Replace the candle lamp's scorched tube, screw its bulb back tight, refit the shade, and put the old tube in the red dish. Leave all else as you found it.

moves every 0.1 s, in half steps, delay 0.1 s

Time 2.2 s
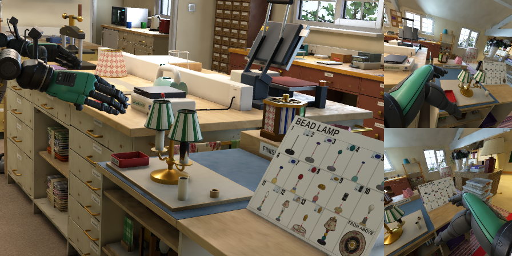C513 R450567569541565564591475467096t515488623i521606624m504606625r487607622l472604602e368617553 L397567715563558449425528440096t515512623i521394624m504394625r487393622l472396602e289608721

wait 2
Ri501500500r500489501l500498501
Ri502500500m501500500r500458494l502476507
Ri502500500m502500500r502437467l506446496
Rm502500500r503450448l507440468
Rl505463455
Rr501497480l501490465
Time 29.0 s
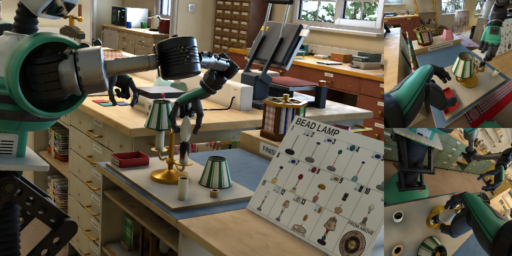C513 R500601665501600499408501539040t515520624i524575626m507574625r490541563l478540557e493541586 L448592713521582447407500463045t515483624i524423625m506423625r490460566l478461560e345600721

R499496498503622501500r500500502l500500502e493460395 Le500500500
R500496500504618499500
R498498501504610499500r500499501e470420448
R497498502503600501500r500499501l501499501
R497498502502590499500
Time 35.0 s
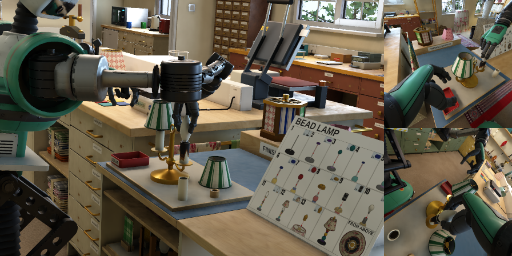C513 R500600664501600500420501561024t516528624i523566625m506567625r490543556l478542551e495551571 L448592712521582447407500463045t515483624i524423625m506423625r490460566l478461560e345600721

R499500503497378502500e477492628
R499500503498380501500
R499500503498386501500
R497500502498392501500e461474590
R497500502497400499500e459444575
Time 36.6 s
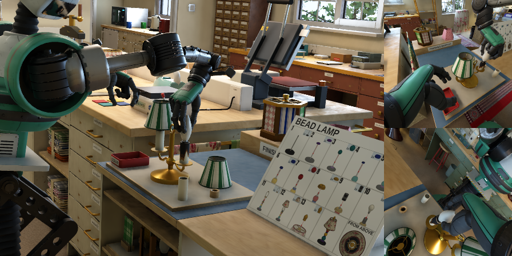C513 R500600664500600500437500422027t514526624i524567625m507569625r490543556l478542551e483541611 L448592713521582447407500463045t515483624i524423625m506423625r490460566l478461560e345600721

R499500498500540500500t500498500i499503500m500503500
R499502498500574500500t500494500i499506500m500504500r500499502l500499502
R501504497500602500500t501494500i500505500m499503500r500497504l500499503e531502439
R503502498500618500500r500498506l501498506
R503500498502622499500r500499504l500500504
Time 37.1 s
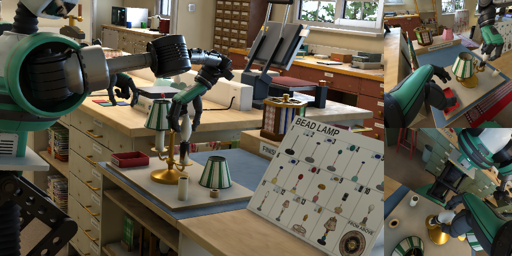C513 R500600665500600499405500467038t514520624i523574625m507574625r490541559l478540553e486542605 L448592713521582446407500463045t515483624i524423625m506423625r490460566l478461560e345600721

R499500498503624501500l500500502e540508375
R499498498503624501500r500500502l500500502
R499498498503622501500
R500496500504622499500r500500502e501470385
R500496500504618499500r500500502l500500502
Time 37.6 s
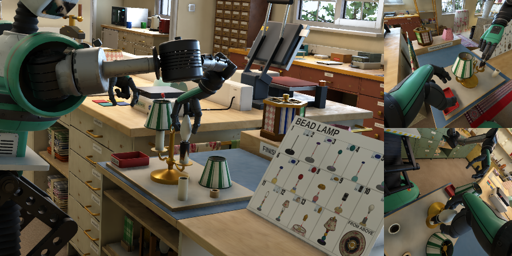C513 R500600664500600499425501566040t514519624i524574625m506574625r490541564l478540558e494541577 L448592713521582447407500463045t515483624i524423625m506423625r490460566l478461560e345600721

R500496500504614499500r500500502e480440429
R497498499503602501500l501500501
R497498499502588499500l501499501e466412484
R498498501502580499500
R498498501502572499500e442384546
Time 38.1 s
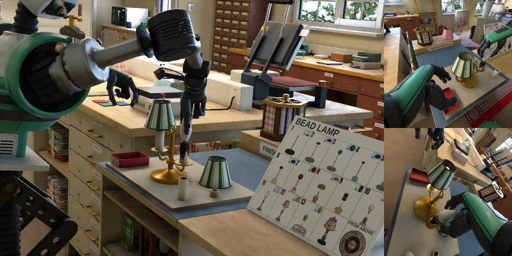C513 R500600664500600499503501600040t514519624i524574625m506574625r490540566l479539560e489526562 L448592713521582447407500463045t515483624i524423625m506423625r490460566l478461560e345600721

R500498500500566500500e438396558
R499498498500562500500e451430549
R500500500500560500500e475468531
R500500500500572500500e499498520
R501498502501588502500e518524524
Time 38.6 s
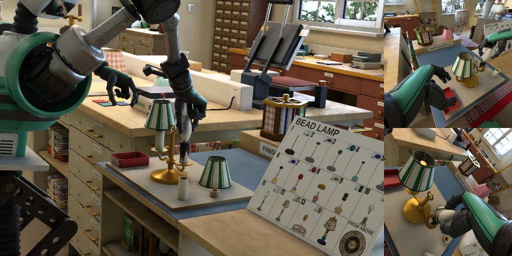C513 R500600664500600499555501583040t514519624i524574625m506574625r490540566l479539560e477506572 L448592713521582447407500463045t515483624i524423625m506423625r490460566l478461560e345600721

R501498502503604501500e532544534
R501498502502614499500e535556556
R501500502500620500500
R498500501500622500500
R498500501500624500500
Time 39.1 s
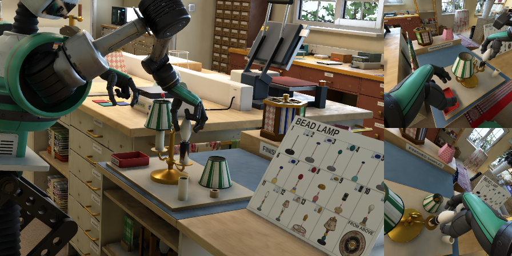C513 R500600664500600500600500506040t514519624i524574625m506574625r490540566l479539560e483515583 L448592713521582447407500463045t515483624i524423625m506423625r490460566l478461560e345600721

R496500501500624500500e493542591
R497502499499624503500
R499502498499622503500
R499502498499616503500e485542565
R497500499500604500500
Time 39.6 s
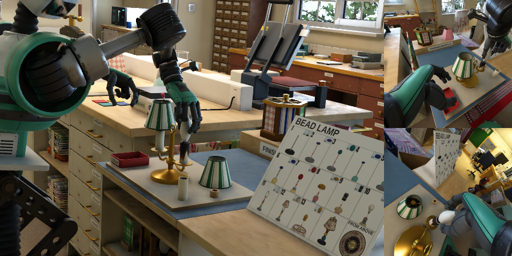C513 R500600664500600500554500416040t514519624i524574625m506574625r490540566l479539560e481524605 L448592713521582447407500463045t515483624i524423625m506423625r490460566l478461560e345600721

R498500501500580500500
R500500500500542500500e495514518
hold
hold
R499500498500500500500
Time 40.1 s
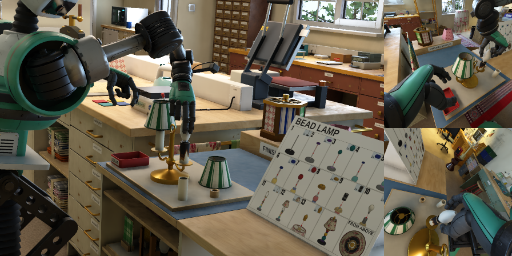C513 R500600665500600500511500401040t514519624i524574625m506574625r490540566l479539560e479529612 L448592713521582447407500463045t515483624i524423625m506423625r490460566l478461560e345600721

hold
Rt501501500i500499500m500499500
Rt501507500i500493500m500493500
Rt500511500i500489500m500489500
Rt500501500i500501500m501500500
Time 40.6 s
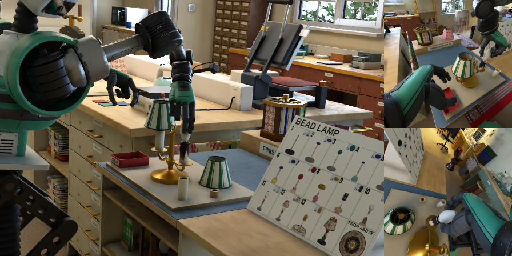C513 R500600664500600500511500401032t515523624i524570625m506570625r490540566l479539560e479530612 L448592713521582447407500463045t515483624i524423625m506423625r490460566l478461560e345600721

Rt500505499i500499499m500499499r500500499l500500499
Rt501511497i499497499m500496498r500500497l500500497
Rt501516496i499492498m499492497l501500497
R499500498i499494499m499493498r500500497
R499500498500498500500t501509498i500497500m500495499r500500497l501501497
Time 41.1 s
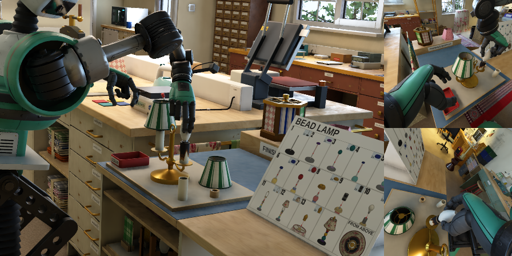C513 R500600665500600500511500401024t515528624i523566624m506567624r490540563l479539557e479530612 L448592713521582447407500463045t515483624i524423625m506423625r490460566l478461560e345600721

R499500498500482500500t500508498
R499500498500458500500t500510498r500500497l500500498
R500500500500426500500t500512497i499496499m500494498r500500497l500500498
R500500500500398500500t500514497i499495499l500500498e506458455
R499500498500384500500r500501498l500501498
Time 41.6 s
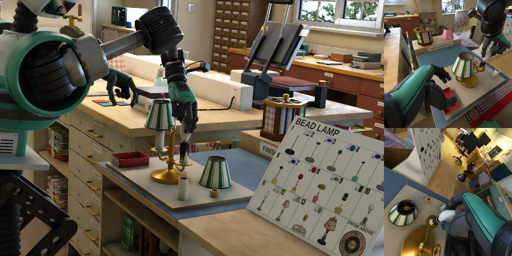C513 R500600665500600500545500411024t515528624i523566625m506567625r491540559l479539554e479527609 L448592713521582447407500463045t515483624i524423625m506423625r490460566l478461560e345600721

R501500497500380500500i500494499m500492498e528478419
R502498499498380501500t501514496r499501499l500501499
R502500499500380500500
R502500499500380500500t501515496r499501499l500501499e523494396
R502500499500380500500
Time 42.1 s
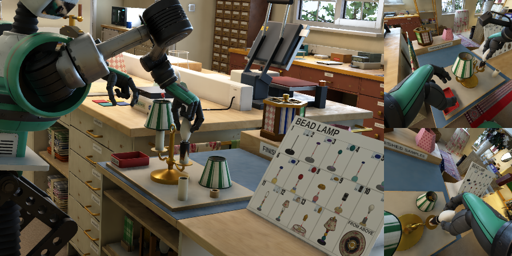C513 R500600665500600500600500494024t515527624i524565625m507567625r490541557l479541552e485521590 L448592713521582447407500463045t515483624i524423625m506423625r490460566l478461560e345600721

R502500499500380500500e517516391
R502500499500382500500t500515496i499495498r500501499
R503500498500392500500
R503500498501406502500e506530441
R504500499501416502500
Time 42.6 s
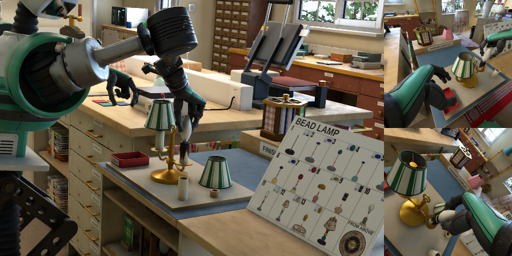C513 R499600664500600499560501580024t516527624i524565625m507567625r490543556l478541551e488525565 L448592713521582447407500463045t515483624i524423625m506423625r490460566l478461560e345600721

R503500501501418502500e512546471
R504500502501418502500e521576481
R506500501501416502500e523598492
R504500499500410500500e522602512
R504502499498402501500
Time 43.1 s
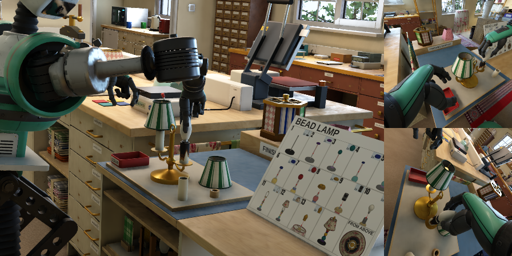C513 R499599664500600500492500600024t516527624i524565625m507567625r490543556l478541551e492539558 L448592712521582447407500463045t515483624i524423625m506423625r490460566l478461560e345600721

R503502501499392503500
R503502501499384503500
R501502502499380503500
R501502502498378501500e493508624
R501502502498378501500e482490629
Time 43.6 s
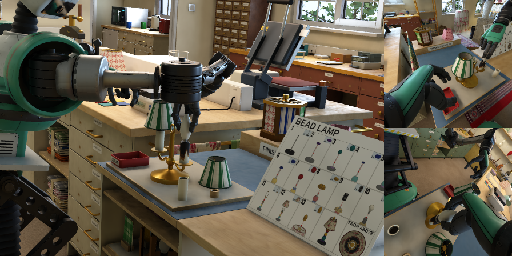C513 R500599664500600501414500550024t516528624i524566625m507567625r490543556l478541551e495553574 L448592712521582447407500463045t515483624i524423625m506423625r490460566l478461560e345600721

R501500502497378499500
R499500503497382499500
R498502501497388499500e462482599
R498502501496396501500e457452584
R498500501496406498500e459438565
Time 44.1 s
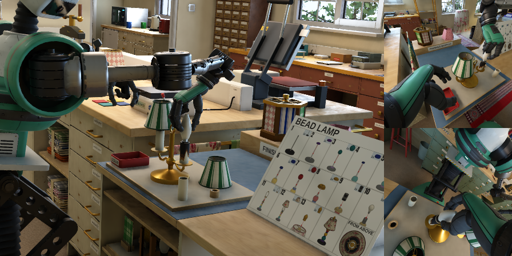C513 R500599664499600502411500454024t516528624i524566625m507567625r490543556l478541551e489550602 L448592713521582447407500463045t515483624i524423625m506423625r490460566l478461560e345600721

R500498500496428498500e465446542
R499496498497460499500
R500494500t499512497i499496499m499493498
Rt499509498i499497500m499494498
hold
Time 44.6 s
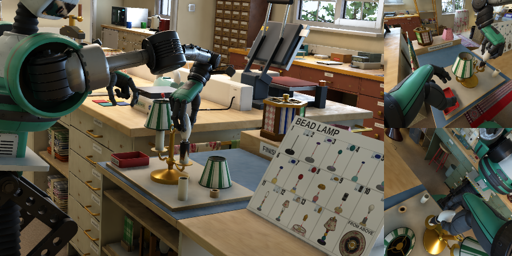C513 R500599665499600500437499422024t515528624i524566625m506567625r490543556l478541551e483540611 L448592713521582447407500463045t515483624i524423625m506423625r490460566l478461560e345601721

hold
hold
R500486500e493482500
R502474496500504500500e493472500
R514464488502528499500e503474486
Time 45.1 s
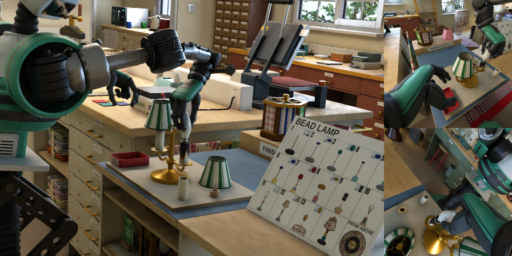C513 R500597665499600500437499422024t515527624i523566625m506567625r490543556l478541551e482539612 L448592713521582447407500463045t515483624i524423625m506423625r490460566l478461560e345601721

R525468479502558499500e520490468
R535482470500580500500t500511498i500496499
R540496466500588500500
R543504464500592500500t500511497
R542506465500594500500t501512496m500493497
